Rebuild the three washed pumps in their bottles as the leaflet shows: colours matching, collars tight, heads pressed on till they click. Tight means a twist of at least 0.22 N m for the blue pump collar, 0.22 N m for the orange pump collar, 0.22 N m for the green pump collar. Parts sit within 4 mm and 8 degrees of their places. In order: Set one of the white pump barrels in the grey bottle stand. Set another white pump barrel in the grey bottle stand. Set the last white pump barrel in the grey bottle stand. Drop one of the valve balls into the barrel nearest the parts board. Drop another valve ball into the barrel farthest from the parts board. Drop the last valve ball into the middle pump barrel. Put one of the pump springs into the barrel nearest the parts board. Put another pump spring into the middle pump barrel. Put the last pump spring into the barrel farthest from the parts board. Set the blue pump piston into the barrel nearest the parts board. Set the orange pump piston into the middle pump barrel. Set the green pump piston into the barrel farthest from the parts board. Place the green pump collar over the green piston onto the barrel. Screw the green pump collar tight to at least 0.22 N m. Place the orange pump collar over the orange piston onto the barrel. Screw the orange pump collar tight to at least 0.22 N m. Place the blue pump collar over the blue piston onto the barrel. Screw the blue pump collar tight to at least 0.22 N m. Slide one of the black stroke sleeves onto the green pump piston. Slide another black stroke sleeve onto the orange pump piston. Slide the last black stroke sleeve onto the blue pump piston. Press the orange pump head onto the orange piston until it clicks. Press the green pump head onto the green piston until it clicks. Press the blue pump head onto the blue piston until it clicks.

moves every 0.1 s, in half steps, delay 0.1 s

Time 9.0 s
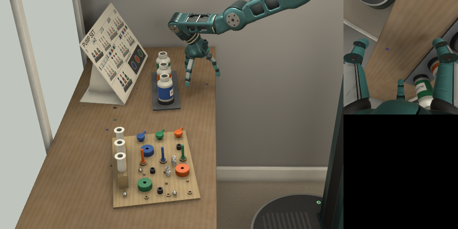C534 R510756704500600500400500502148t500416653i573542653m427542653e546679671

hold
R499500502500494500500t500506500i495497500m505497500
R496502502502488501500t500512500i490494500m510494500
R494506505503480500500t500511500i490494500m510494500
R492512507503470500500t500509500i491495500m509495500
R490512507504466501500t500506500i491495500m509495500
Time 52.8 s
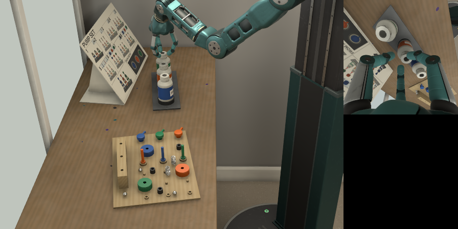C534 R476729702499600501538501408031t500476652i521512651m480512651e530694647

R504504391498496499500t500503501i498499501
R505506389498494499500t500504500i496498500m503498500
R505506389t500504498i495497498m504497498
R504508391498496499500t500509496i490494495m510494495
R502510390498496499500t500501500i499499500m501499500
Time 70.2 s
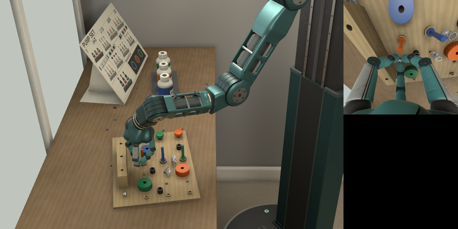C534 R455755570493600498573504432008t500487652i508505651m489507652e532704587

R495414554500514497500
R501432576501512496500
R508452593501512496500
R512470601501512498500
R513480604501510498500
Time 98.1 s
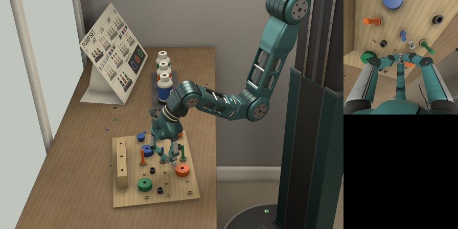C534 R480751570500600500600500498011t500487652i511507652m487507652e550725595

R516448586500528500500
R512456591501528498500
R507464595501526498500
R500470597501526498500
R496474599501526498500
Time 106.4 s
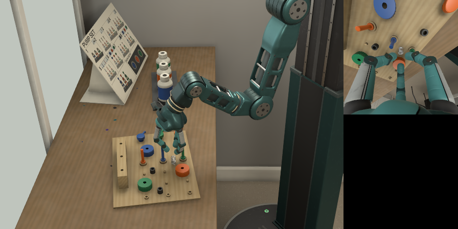C534 R483754577500600500599500512023t500481652i517510653m483510653e555727600

R502536501
R500528500
R500520500
R500516500
R500512500
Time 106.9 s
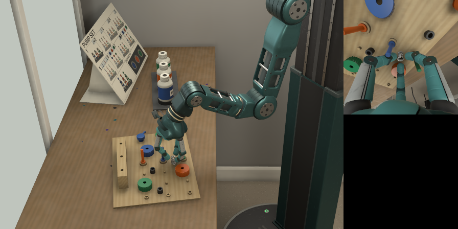C534 R483761577500600500599500512023t500481652i517510653m483510653e558728601

hold
hold
Rt500503500i497498500m503498500
Rt500505500i495497500m505497500
Rm505497500
Rt500505500i495497499m505497499
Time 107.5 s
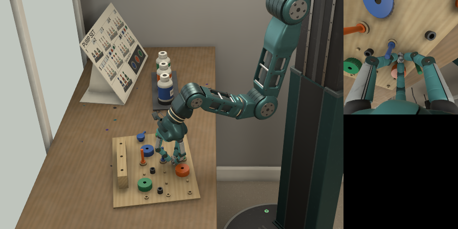C534 R483762577500600500599500512016t500484652i514508653m486508653e558728601

Rt500505500i495497499m505497499
Rt500502499i496498498m504498498
Rt500505496i492495495m508495495
Rt500508495i488493493m512493493
hold
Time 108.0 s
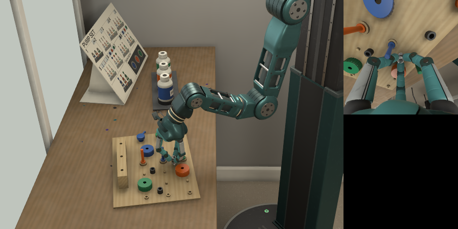C534 R483762577500600500599500512011t500486652i512507652m489507652e558728601

Ri489494494
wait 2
R500474503500502500500
R501444506500506500500
R498418513499514502500
R498406526500520503500
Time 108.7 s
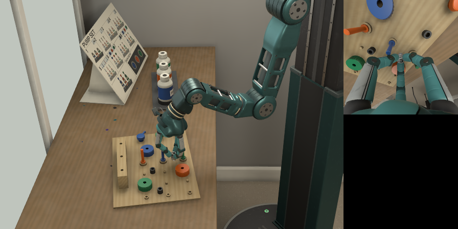C534 R484754578500600500600500509011t500486652i512507652m489506652e554727600

R498408543502528501500
R496418562501532498500
R494440582501532498500
R492460598501532498500
R493474607500532500500
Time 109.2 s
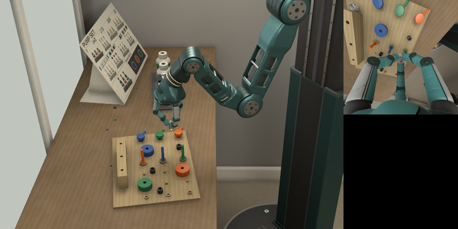C534 R482732594499600500598501482011t500486652i512507652m489506652e543724602

R493482607500530500500
R493488607503530500500
R493490607503528500500
R493490607501528498500
R493490607500528500500
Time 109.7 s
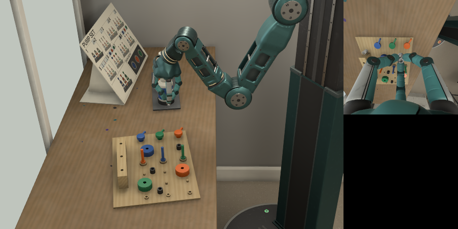C534 R480728624499600500589501455011t500486652i512507652m489506652e537721613

R493492607500528500500
R493492607501528498500
R493492607503528500500
R493494607502528501500
R494494605500528500500
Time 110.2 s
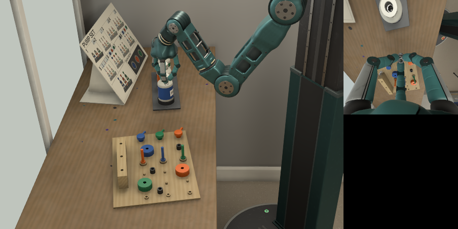C534 R479726651500600500575500434011t500486652i512507652m489506652e533717624

R493492607502526501500
R493492607502526501500
R493496607500528500500
R493500604500528500500
R493504600502526501500
